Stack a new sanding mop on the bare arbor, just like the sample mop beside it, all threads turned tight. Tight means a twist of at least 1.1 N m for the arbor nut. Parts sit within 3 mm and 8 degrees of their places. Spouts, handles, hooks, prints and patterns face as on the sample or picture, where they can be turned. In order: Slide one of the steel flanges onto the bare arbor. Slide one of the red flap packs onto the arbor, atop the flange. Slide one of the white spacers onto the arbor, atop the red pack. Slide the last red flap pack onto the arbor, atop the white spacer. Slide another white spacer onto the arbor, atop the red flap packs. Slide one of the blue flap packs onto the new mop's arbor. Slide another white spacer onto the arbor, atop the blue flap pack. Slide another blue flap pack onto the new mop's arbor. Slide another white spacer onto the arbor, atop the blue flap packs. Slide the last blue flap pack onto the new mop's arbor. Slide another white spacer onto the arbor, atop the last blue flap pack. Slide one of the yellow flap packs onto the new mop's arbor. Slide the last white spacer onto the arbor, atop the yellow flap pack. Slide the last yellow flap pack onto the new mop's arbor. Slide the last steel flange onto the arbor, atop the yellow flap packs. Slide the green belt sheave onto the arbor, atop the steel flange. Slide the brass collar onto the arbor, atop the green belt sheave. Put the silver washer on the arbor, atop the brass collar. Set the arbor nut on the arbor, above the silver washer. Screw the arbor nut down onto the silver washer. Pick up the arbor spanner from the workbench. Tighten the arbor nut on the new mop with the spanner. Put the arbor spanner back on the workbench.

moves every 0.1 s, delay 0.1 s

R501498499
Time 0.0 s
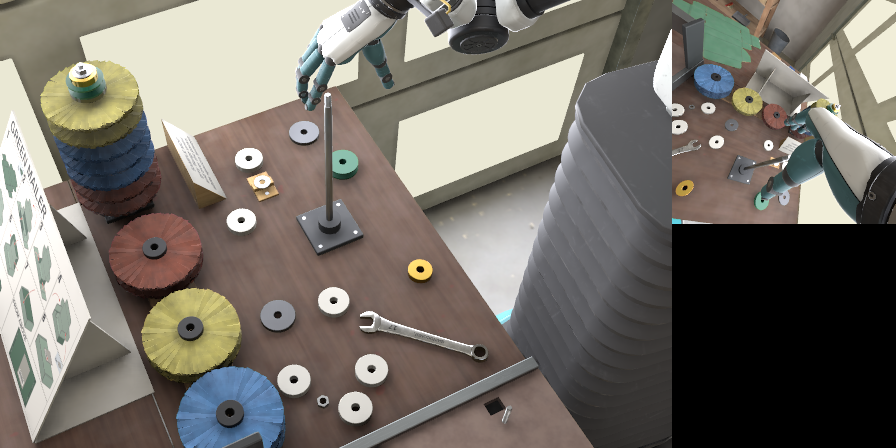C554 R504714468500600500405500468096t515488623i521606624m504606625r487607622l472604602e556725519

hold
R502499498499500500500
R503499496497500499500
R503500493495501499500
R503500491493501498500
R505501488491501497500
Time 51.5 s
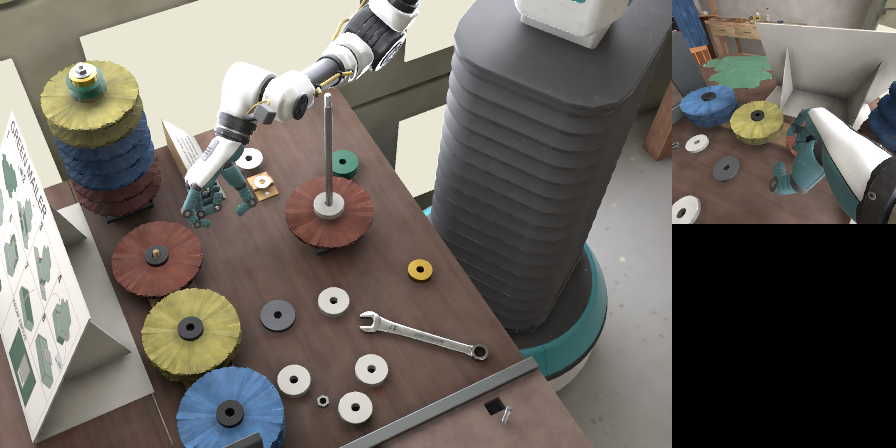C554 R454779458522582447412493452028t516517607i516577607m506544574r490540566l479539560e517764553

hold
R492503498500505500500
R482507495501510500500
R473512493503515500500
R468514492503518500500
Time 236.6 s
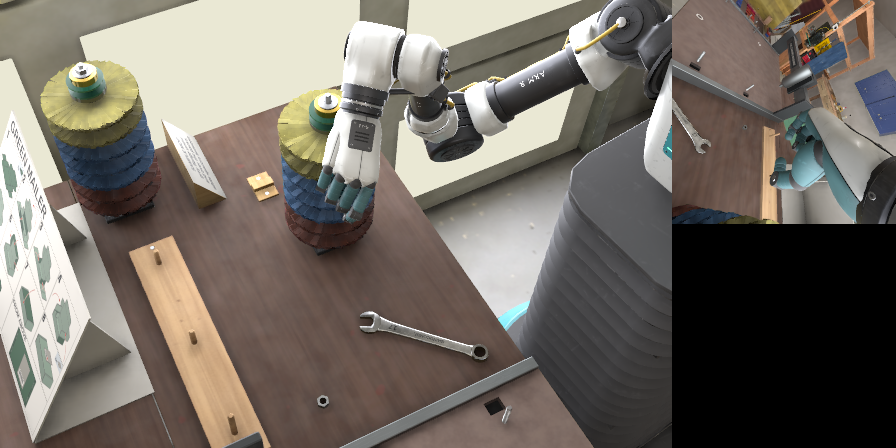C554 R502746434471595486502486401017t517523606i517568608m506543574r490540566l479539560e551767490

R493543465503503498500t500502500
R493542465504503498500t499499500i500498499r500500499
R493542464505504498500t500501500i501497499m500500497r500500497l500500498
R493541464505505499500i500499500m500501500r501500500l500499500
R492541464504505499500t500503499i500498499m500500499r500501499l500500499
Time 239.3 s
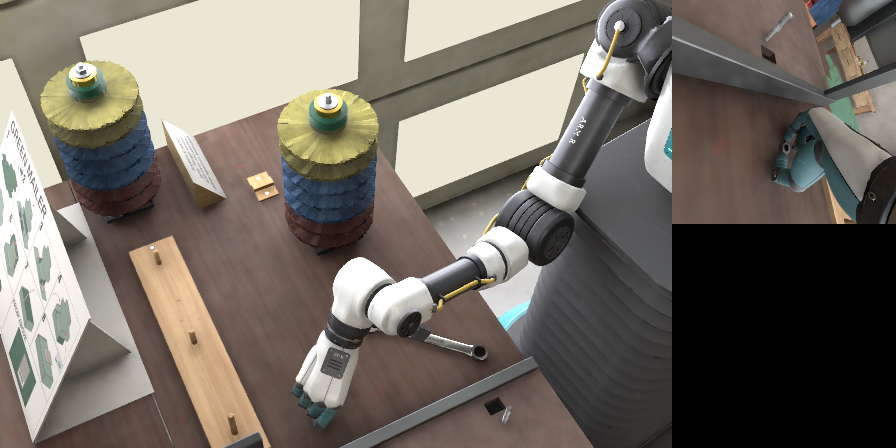C554 R494811393475597507473500404009t517530606i518564607m506543574r490540566l478539559e578773451

Rt500501500i500496501
Rt500501500i501496501
Rt500499500i500499500
Rt500502498i500498498m500500499r500500499l501500499
Rt501505497i501495497m500500497r500500497l501500497
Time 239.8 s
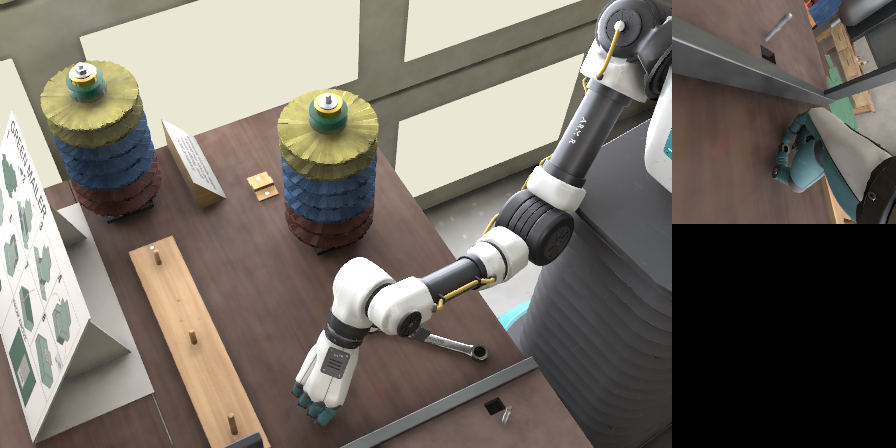C554 R494810393475597507473500404007t518531607i518561608m506543574r490540566l478539559e578773451

Rt501508496i501493496
Rt501506497i501493497m500500497r500500497
Rt500505499i501494499m500500497r500500497l501500498
Rt500502500i501496500m500500497l501501498
Rt500502499m500500497r500500497l500500498
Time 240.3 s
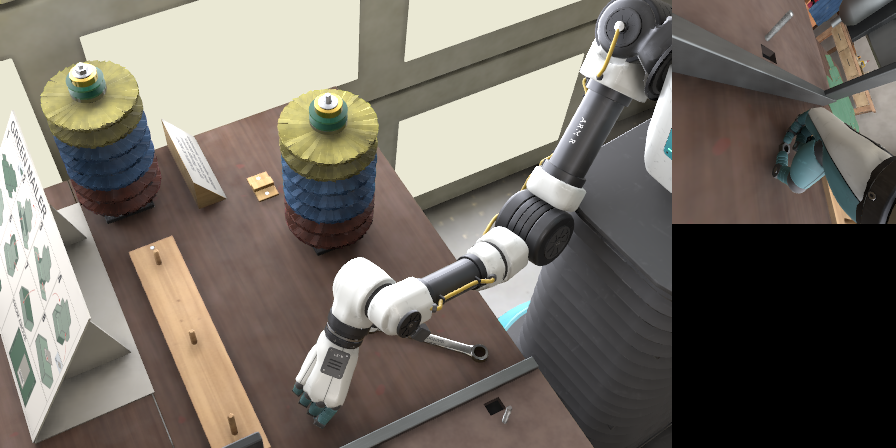C554 R494811394475597507473500404005t518532606i518561607m506543570r490540562l479539556e578773451

Rt500504498i500496498m500500497r500500497l500500498
Ri500495498m500500497l500500498
R501496500t500506497i501494497m500500497r500501497l500501498
R501490500i501493497m500500497l500501498
R501479501500498500500i501494497
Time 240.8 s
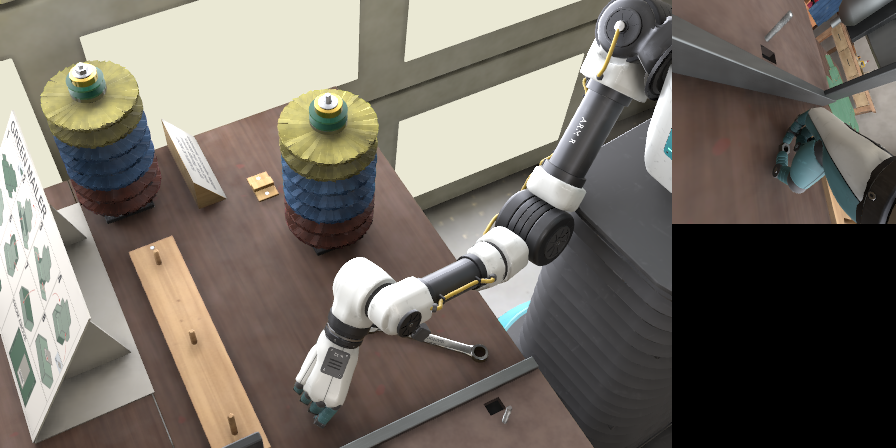C554 R494810394475597507474500404005t518532606i518561608m507544565r490540558l479540553e578773451

R501467505500495500500t500503498i500496498m500501498r500501499l500501499
R503459514500493500500t500502499r499502499
R508454525500492500500t500503498i501496498m500501500
R513454534500493500500t500504498i501495498
R516456539500494500500i501494497
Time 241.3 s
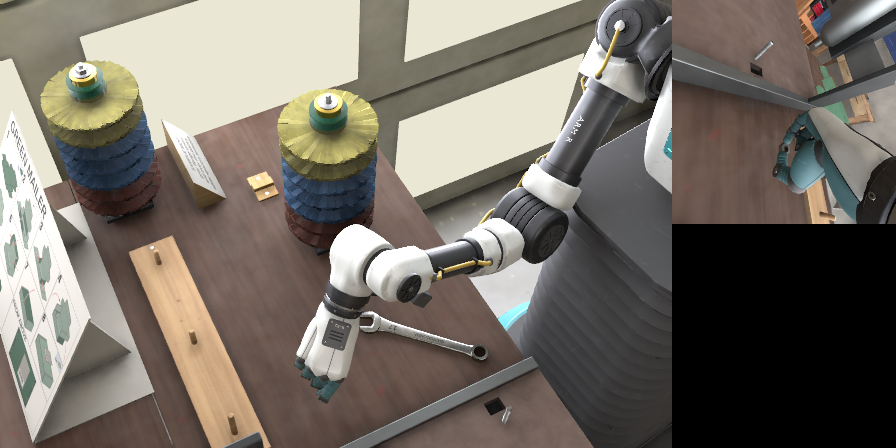C554 R495792401474596504483500401005t518532606i518561608m507545563r490542556l478541551e576774454

R518460542501495500500t500506497m500500499
R519462544501495500500i501493497
R520466544500494500500t501507496i502492496
R519470545498494500500
R518473544497494500500t501509496i502491496
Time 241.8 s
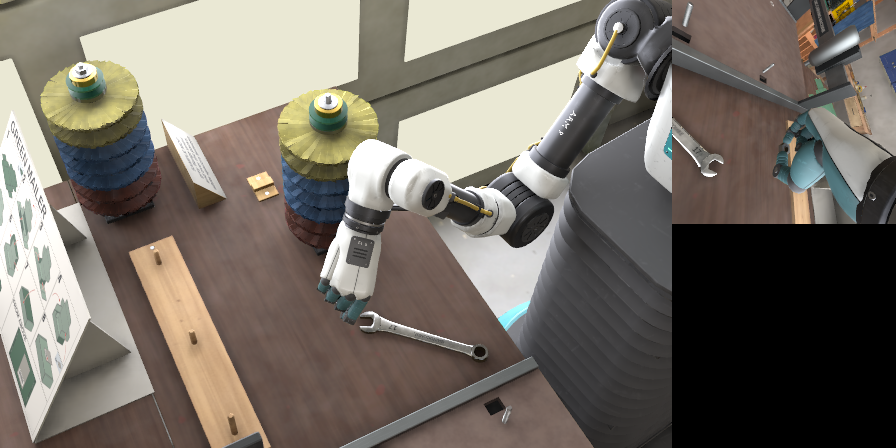C554 R504773423472596501493499400005t518533606i518561608m507545562r490542556l478541551e570778470

R518474540497494499500
R520473535498493499500
R522469531500494499500
R523463528502495498500
R522455526503496498500
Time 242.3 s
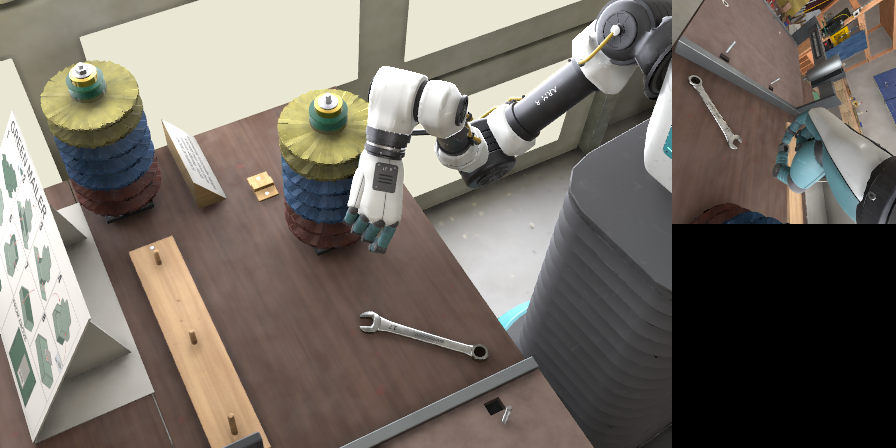C554 R514759442472596495504496400005t518533606i519560608m507545562r490542556l478541551e558773502

R517450524503496499500
R511447522502498499500
R500446523501499499500
R489449527
R478455531500499499500
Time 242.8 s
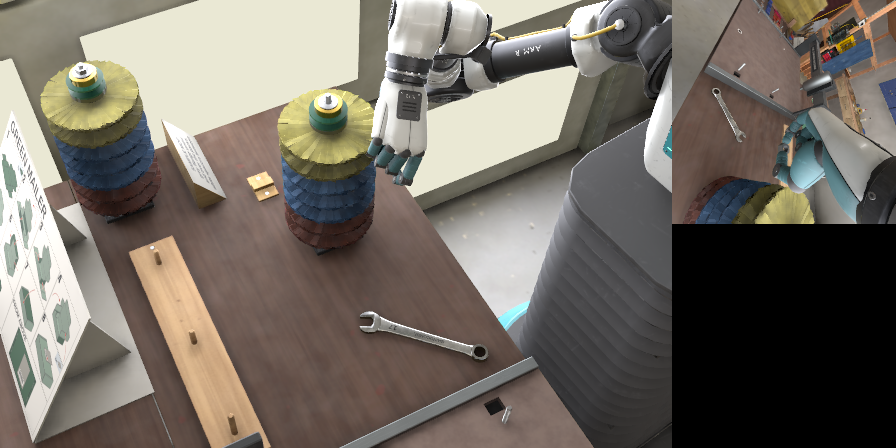C554 R518734455473596498509500400005t518533606i519560608m507545562r490542556l478541551e543746526

R471461534t501507497i501492496r500501499
R466470536t501504498i500495497l500501499
R463480537500498500500i500496498m500500501
R467494531500497500500r500500501l501500500
R475509522500497500500l501499501
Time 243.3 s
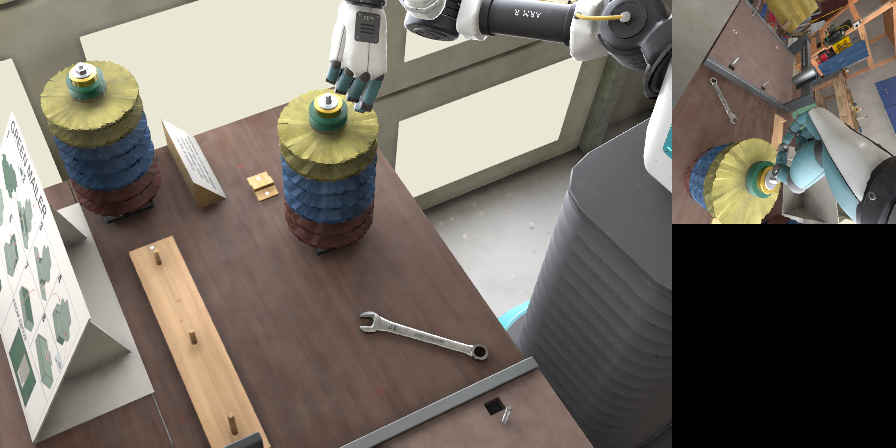C554 R501719473474597497511500401005t519532606i518560608m507545563r490543556l478542550e543731537

R487515511500498500500t500504498i501495498m500500501
R496508503
hold
hold
hold
